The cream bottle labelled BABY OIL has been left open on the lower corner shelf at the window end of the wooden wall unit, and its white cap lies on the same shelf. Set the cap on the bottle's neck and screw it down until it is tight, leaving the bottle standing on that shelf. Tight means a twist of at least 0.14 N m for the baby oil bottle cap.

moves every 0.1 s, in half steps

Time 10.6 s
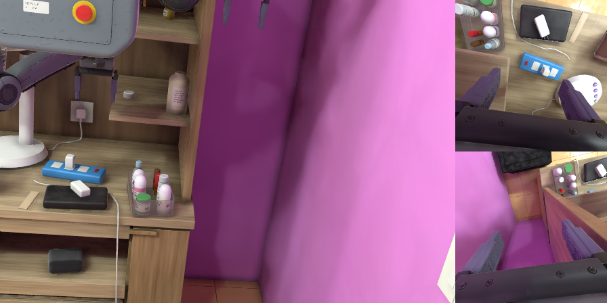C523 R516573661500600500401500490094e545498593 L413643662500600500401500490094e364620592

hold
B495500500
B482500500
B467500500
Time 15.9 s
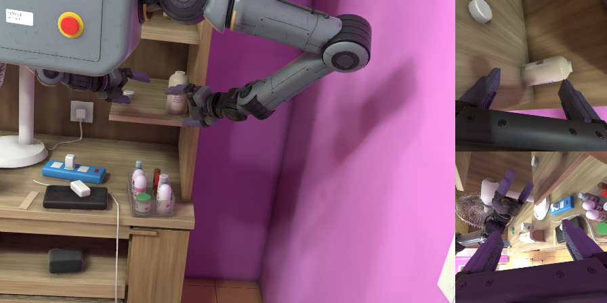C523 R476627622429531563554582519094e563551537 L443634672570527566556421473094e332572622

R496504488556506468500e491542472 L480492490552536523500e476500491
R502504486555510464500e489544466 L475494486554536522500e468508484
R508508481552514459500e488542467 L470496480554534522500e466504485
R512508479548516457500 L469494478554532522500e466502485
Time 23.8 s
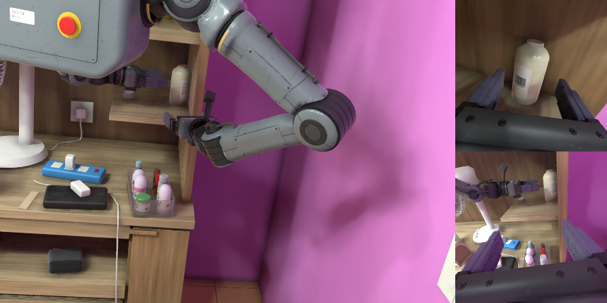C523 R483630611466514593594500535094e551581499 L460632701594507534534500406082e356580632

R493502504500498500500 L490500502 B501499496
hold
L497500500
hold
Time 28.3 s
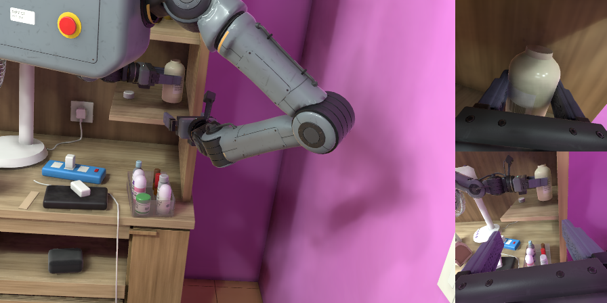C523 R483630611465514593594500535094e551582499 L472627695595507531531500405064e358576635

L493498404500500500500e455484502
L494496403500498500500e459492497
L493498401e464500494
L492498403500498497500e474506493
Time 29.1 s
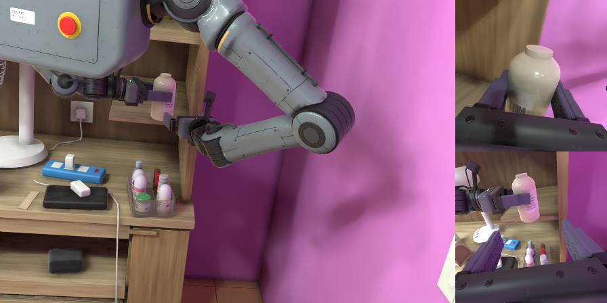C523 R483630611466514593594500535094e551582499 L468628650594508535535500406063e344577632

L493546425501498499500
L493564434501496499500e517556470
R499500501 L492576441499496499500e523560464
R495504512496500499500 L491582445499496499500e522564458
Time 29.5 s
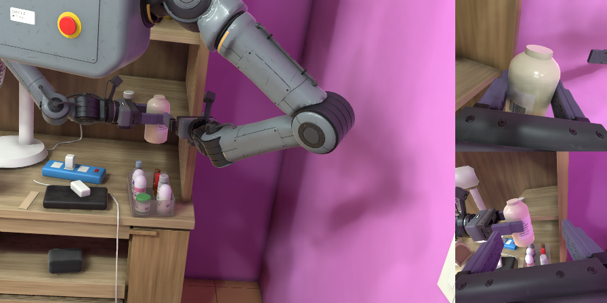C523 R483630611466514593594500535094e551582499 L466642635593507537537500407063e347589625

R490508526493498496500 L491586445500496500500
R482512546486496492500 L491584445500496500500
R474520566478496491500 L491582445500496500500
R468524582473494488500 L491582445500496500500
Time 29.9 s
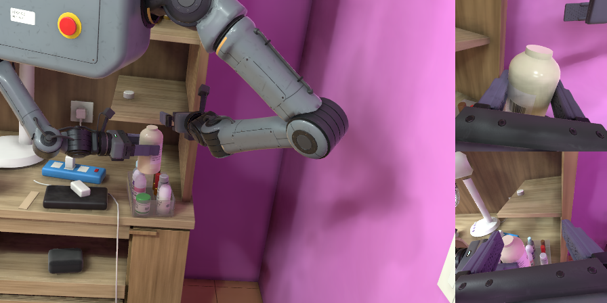C523 R480633619465523591593499536094e549588505 L464659624592507539539499408063e352604613

R464526589468492487500 L489582447500496500500
R464528592468492487500 L491576451500496500500
R463528591468494487500 L493566458
R463524588473494488500 L495546471500498500500e512528446
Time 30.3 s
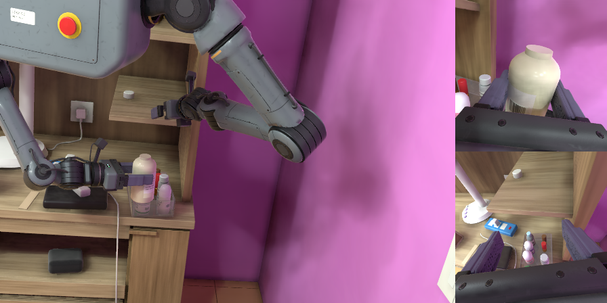C523 R472639639464546581591500541094e543600526 L462676613591506542542499409064e357615597

R460518585477494490500 L496528483
R455512581483496492500 L498514490
R454506577490498496500
R452504573
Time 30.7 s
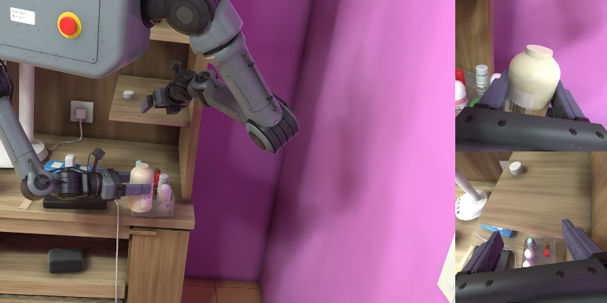C523 R461643660465561571590500544094e533605549 L462682609590507542543500409064e358617592

R451500571
R451498571
R452500570
R452500570
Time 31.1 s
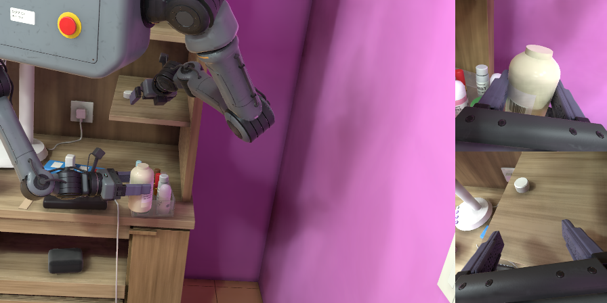C523 R450643676465561571590500544094e521606564 L462682609590507542542500409064e358617592

R452498570e439494561
R455498564e441492555
R461500554e451488547
R473500538
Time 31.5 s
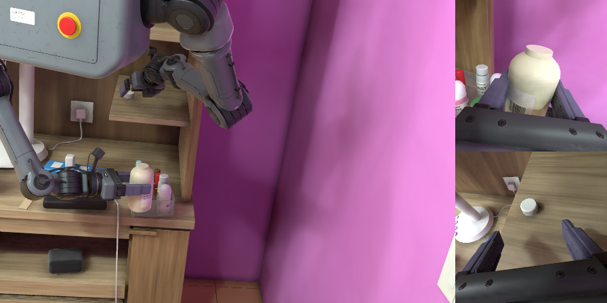C523 R440643690465561571590500544094e508604577 L461682609590507542542500409064e358617592

R484498523
R493500510
hold
hold
hold
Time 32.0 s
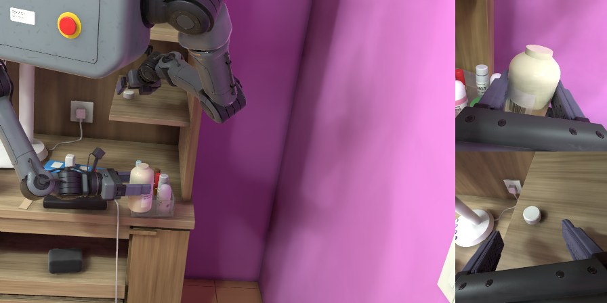C523 R437643693465561571590500544094e506603579 L462682609590507542542500409064e358617592

R499502507500500500472
R496506516
R488512527
R483516539
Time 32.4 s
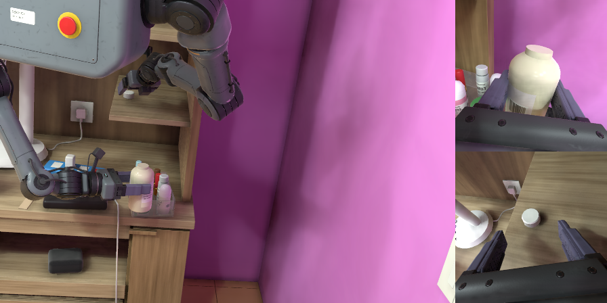C523 R436645696465561571590500544076e503602582 L462682609590507542542500409064e358617592

R482518543500500497500
R483520539
R486518533
R491514524
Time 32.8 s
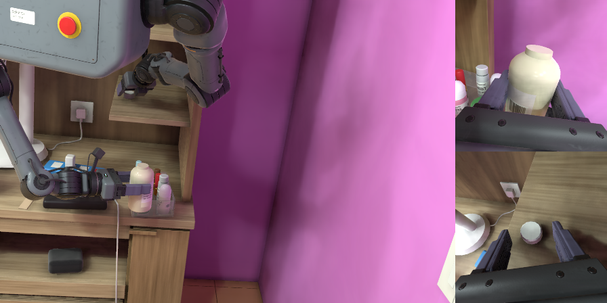C523 R433649705465561571590499544066e494597589 L461682609590507542542500409064e358617592

R492510514
R496506507
R497504503
R501502501
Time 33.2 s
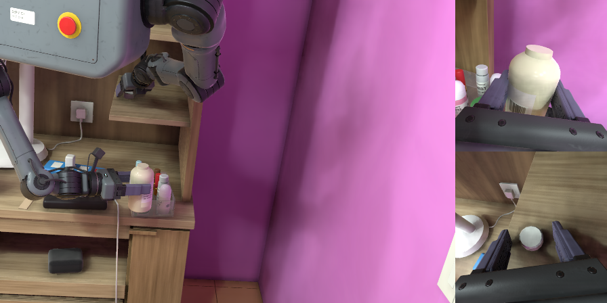C523 R431650707465562571590499544066e491595591 L462682609590507542542500409064e358617592

hold
R500498500500500500460
R500500500500500500460
R500500500500500500460
hold
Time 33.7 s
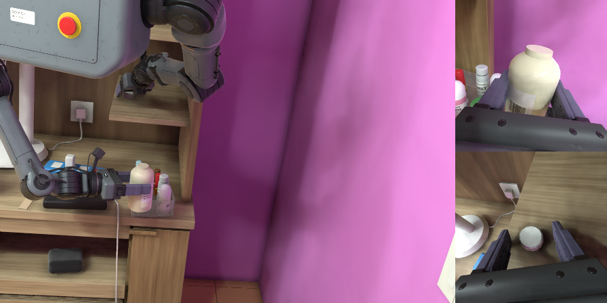C523 R431650707465561571590499544066e491595591 L462682609590507542542500409064e358617592

hold
hold
R501500501500500500460
R501500501500500500460
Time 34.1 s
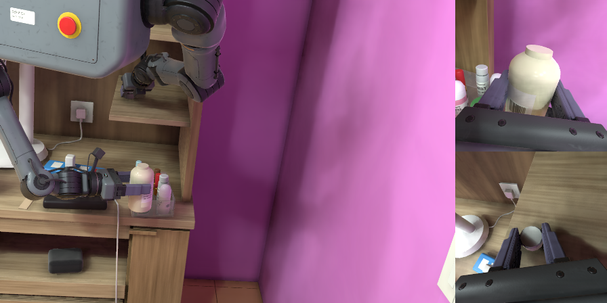C523 R432650707465562571590499544035e491595591 L462682609590507542542500409064e358617592

R500500500500500500490
R500500500500500500490
R500500500500500500490
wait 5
R500494500
R500490500
R502484491
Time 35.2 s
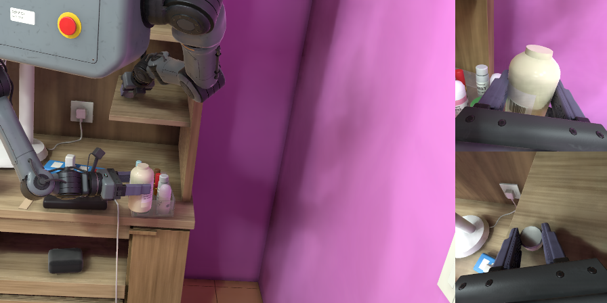C523 R431649707465561571590499544034e491595591 L462682609590507542542500409064e358617592

R506480479
R512482457
R519486438e550538448
R525494420 L500498500500498500500
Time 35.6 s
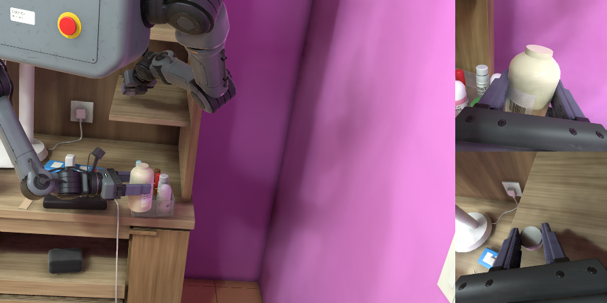C523 R434645698466562571590499544034e500601584 L462682609590507542542500409064e358617592

R529498410 L500498500
R530500405
R528500404
R528502404e553520421
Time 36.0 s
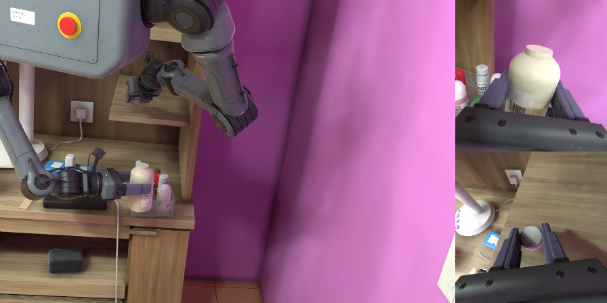C523 R440645680466562571590499544034e515607568 L462682609590507543543500410064e358617592

R530506405
R529514407
R529522407
R527530405
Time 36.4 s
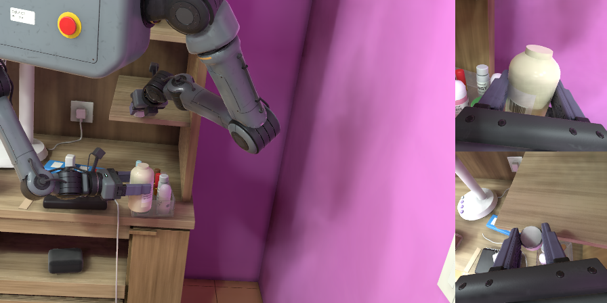C523 R447648656466562571590499544034e527609550 L462682609590507543543500410064e358617592

R527536405
R527538405e538490418
R526538407501500501500e532488418
R519534411e527484430
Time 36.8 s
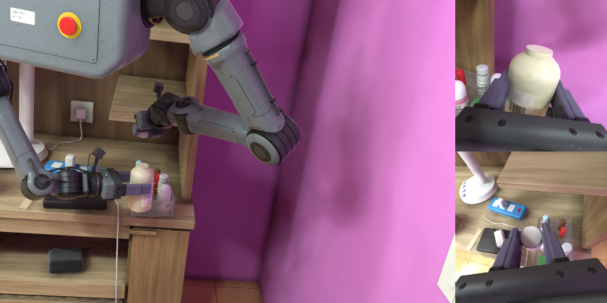C523 R453656635465561571590500544034e535607532 L462682609590507543543500410064e358617592

R511528420e519484441
R503522435e511490453
R498518446e504494463
R496512463e502496474
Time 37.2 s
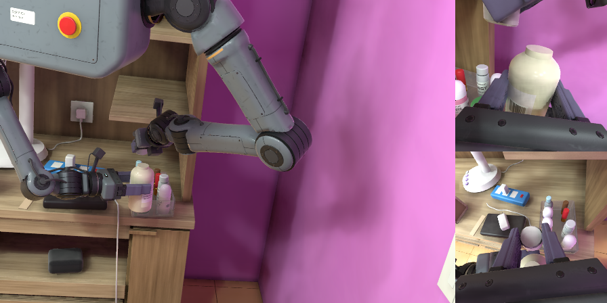C523 R454661619465561571590500544034e538604521 L462682609590507543543500410064e358617592

R496506480e499498486
R498502493e500500494
Re501500499
hold
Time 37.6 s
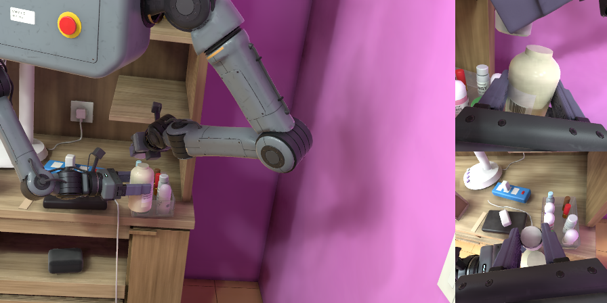C523 R454662616465561571590500544034e538604520 L462682609590507543543500410064e358617592

hold
R503500494
R507500487
R512500475
R516502471
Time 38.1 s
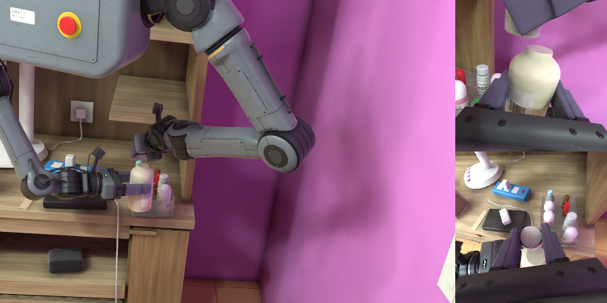C523 R455662613465561571590500544034e540602518 L461682609590507543543500410064e358617592

R515504475
R509504484
R504502493
R501504499
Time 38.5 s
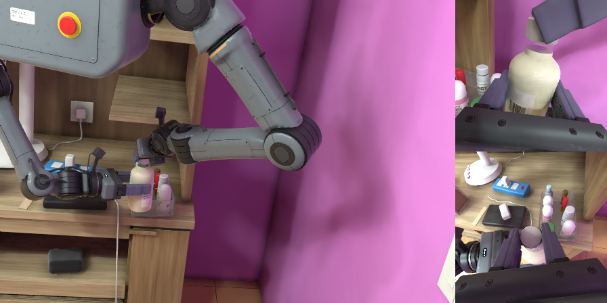C523 R458662609465561571590500544034e542600515 L462682609590507543543500410064e358617592

R500506500
R500508500
R500506500
R500504500
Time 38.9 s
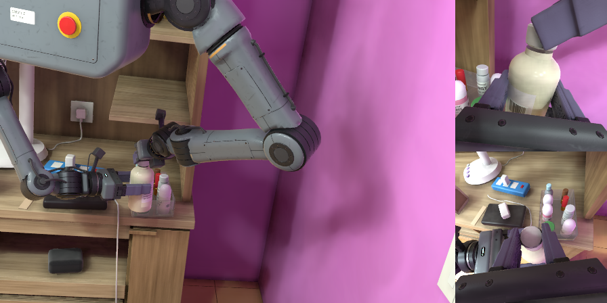C523 R458664609465561571590500544034e541600515 L462682609590507543543500410064e358617592

hold
R500502500500500500530
hold
hold
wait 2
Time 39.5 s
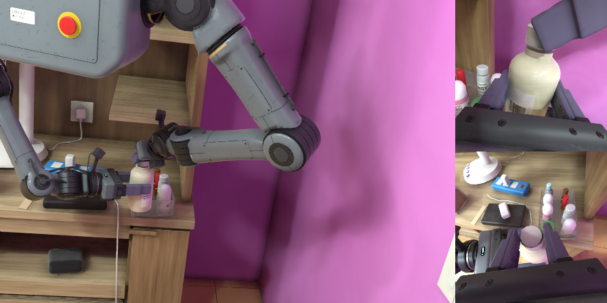C523 R457664609465561571590500544047e541600515 L462682609590507543543500410063e358617592

hold
hold
hold
R501498501500498500500
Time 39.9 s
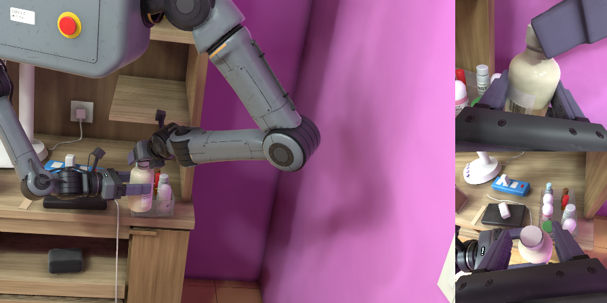C523 R457664609465561571590500544064e541600515 L462682609590507543543500410063e358617592

R500498500497494497500
R500500500497488492500
R499502501497480486500
R497504500494470480500
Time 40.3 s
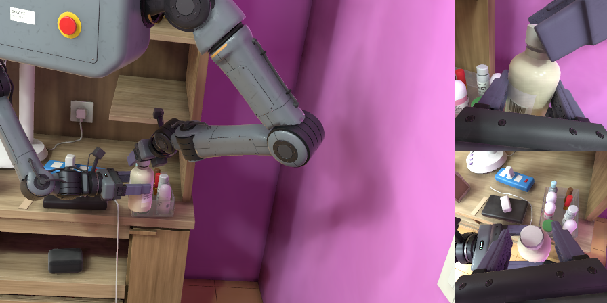C523 R457665609462566565583494555064e543599518 L461682609590507543543500410063e358617592

R496502499490462475500
R496502499487456472500
R497504497487454469500
R500504497487454469500
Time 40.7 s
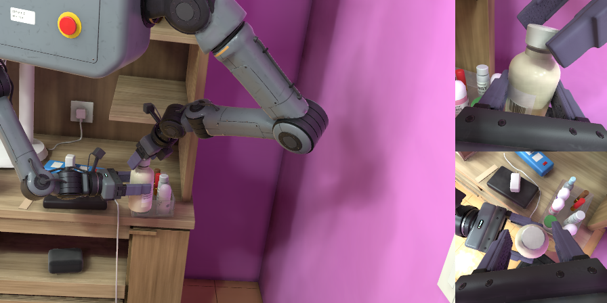C523 R456665609460579546558484580064e547596529 L462682609590507543543500410063e358617592

R498502496487454469500
R500502497487454469500
R501504499487454469500
R503504497487454469500
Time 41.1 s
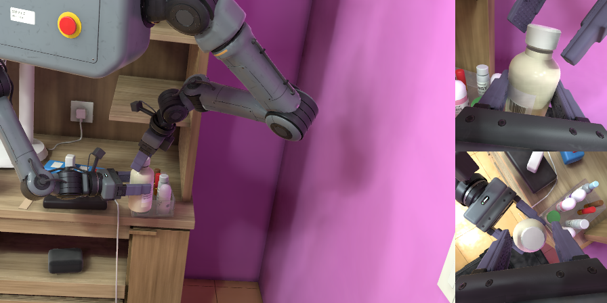C523 R457666608467591525523482596064e544596546 L462682609590507543543500410063e358617592

R503502497487454469500
R501500499487454469500e459490601
R501500499487454469500e460468615
R503500500487454469500e460448618
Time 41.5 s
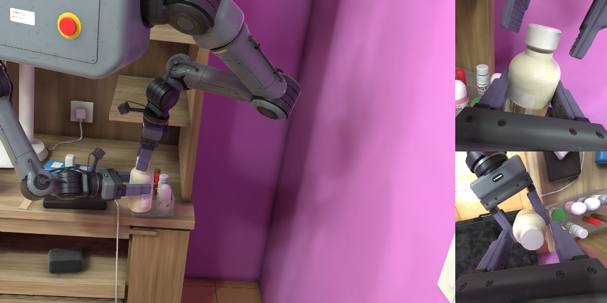C523 R457666608483598508485489598064e536593568 L461682609590507543543500410063e358617592

R506500500489458471500e458444605
R506500500490466475500e457450585
R504500498492476482500e466464558
R503500500495484490500
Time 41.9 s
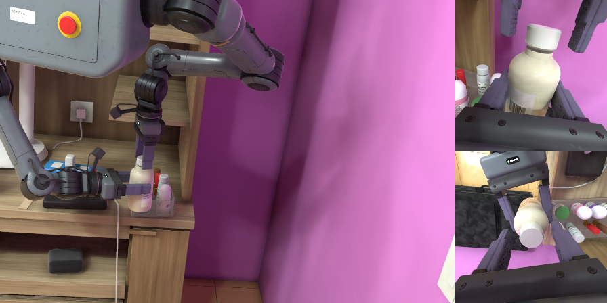C523 R458666608498600500462499592064e528583586 L461682609590507543543500410063e358617592

R500500500498492496500e489488517
hold
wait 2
R500500500500500500460
R500500500500500500460
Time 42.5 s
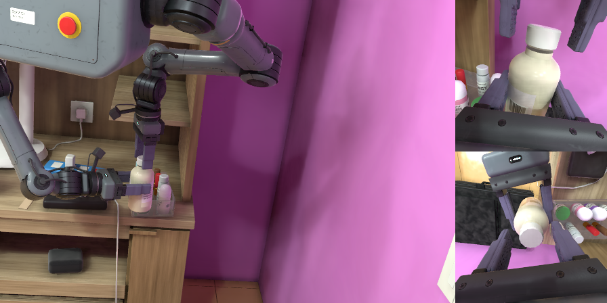C523 R458666608500600500460500591064e526581588 L462682609590507543543500410063e358617592

R500500500500500500460
hold
R500500500500500500460
R500500500500500500460
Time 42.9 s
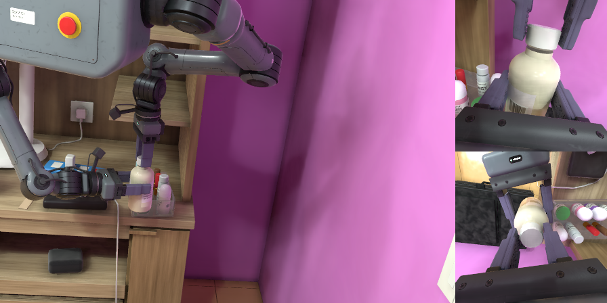C523 R458666608500600500460500591039e526581588 L462682609590507543543500410063e358617592

R500500500500500500465
hold
R500500500500504500500
R500502500500516500500e498488509
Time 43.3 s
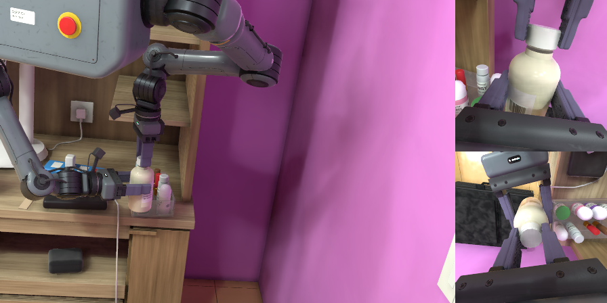C523 R458666608500600500462500593034e526581588 L461682609590507543543500410063e358617592

R500502500499534499500e498472520
R500502500499554499500e497460527
R500502500500570500500e496448531
R501500499500584500500e495456526
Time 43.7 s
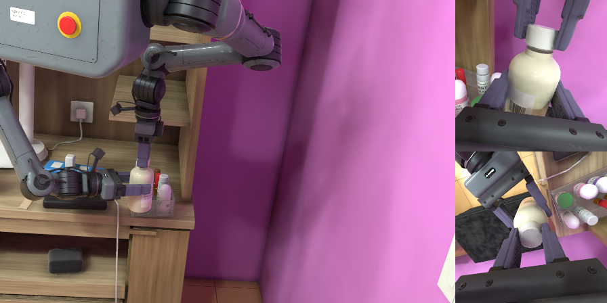C523 R458666608500600500507500600034e526573594 L461682609590507543543500410063e358617592

R501500499499594499500e498482511
R500502500497598500500e497492506
R500502500499598501500
R500500500500598500500e501496501
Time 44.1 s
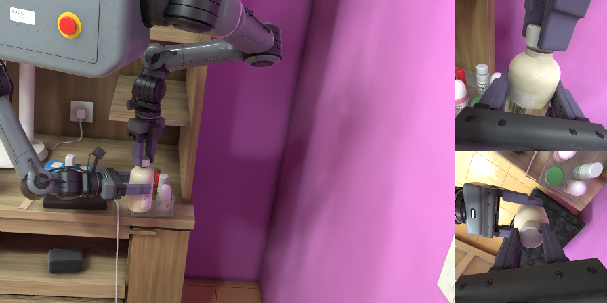C523 R458666608500600500566500575034e525570595 L461682609590508543543500410063e358617592

R501500499499598499500e499494504
R500500500497598500500e499504499
R499500499499600501500e500500500
R499500499499600501500
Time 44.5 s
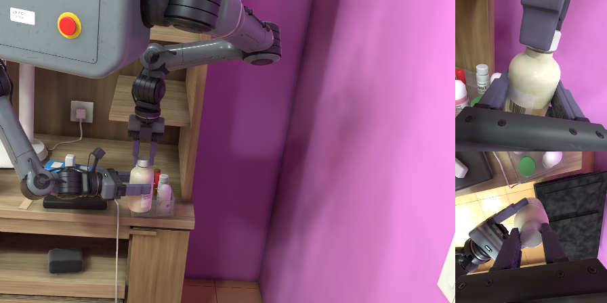C523 R458666608500600500600500499034e525569596 L461682609590507543543500410063e358617592

R500500500499598501500e501500499
R499500499499598501500e501494501
R500498500499598501500
R499500499499598501500e504500498
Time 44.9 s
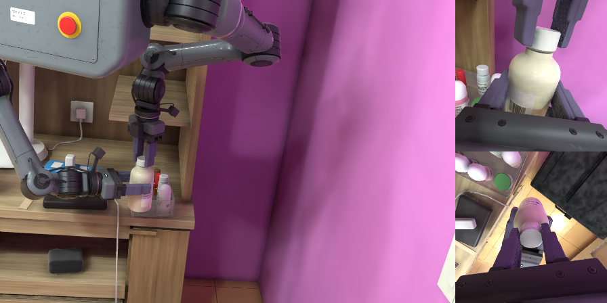C523 R459666608501600500572500431034e525570595 L461682609590507543543500410063e358617592

R499500499499598501500
R499498501499598501500e503496500
R500500500500598503500e504492501
R500498500500598500500
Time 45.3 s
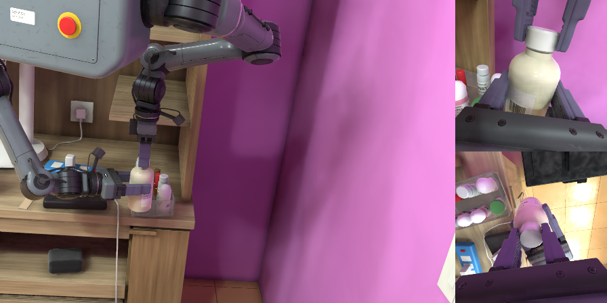C523 R459666608500600500506500400034e525569596 L462682609590507543543500410063e358617592

R499498499500598500500e501500499
R499500499500600503500e504496498
R500498500500598503500e504502496
R500498500500598500500e501500499
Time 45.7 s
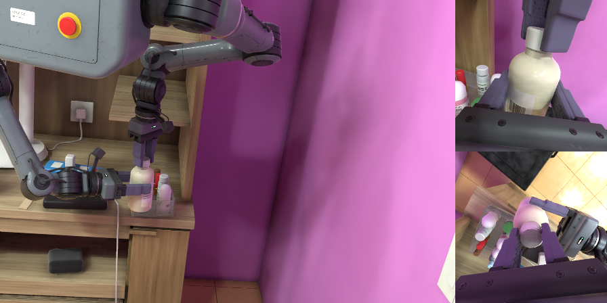C523 R459666607500600500435500424034e525570595 L462682609590507543543500410063e358617592

R499498501500596500500
R499498501500586500500e504512493
R500500500500574500500
R500500500500558500500
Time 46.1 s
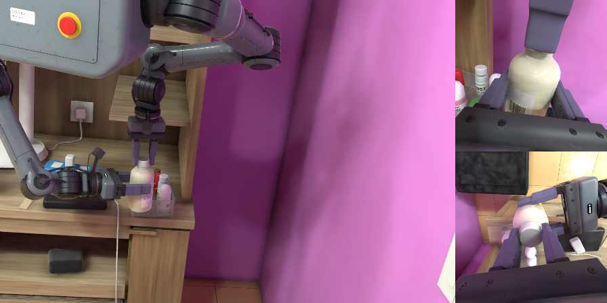C523 R458667607500600500404500473035e525572594 L462682609591507541541500409063e358617592

R500500500500546500500
R499500501499540501500
R500500500499534501500
R500500500500522500500
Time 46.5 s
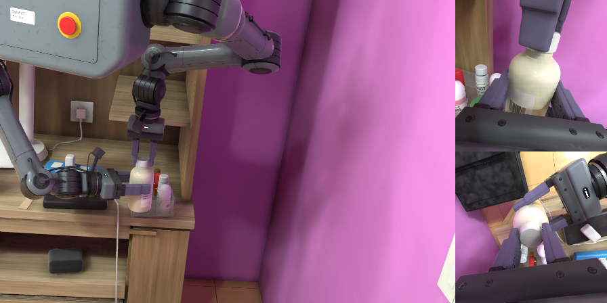C523 R458667608500600499400500497035e526574593 L461682609591507541541500409063e358617593

R500500500
hold
hold
R500500500500502500531
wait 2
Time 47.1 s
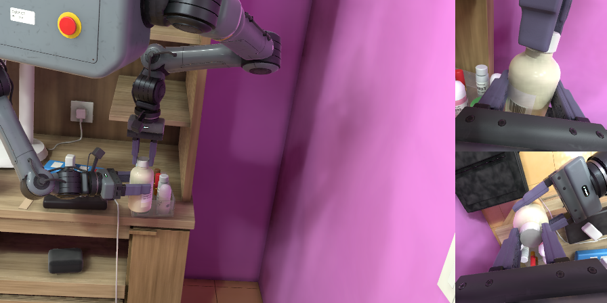C523 R458667608500600500400500499035e526574593 L461682609591507542542500409063e358617592

hold
hold
hold
R501494501e502490504
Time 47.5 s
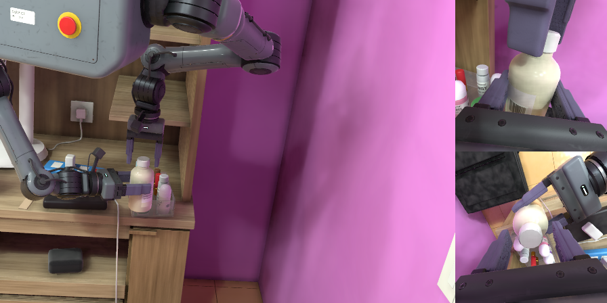C523 R458667607500600500400500500066e526575593 L462682609590507543543500410063e358617592

R501486501e502478510
R506474503501500501500e509466511
R513462504503500503500e520462505
R529460507509500505500e543466485
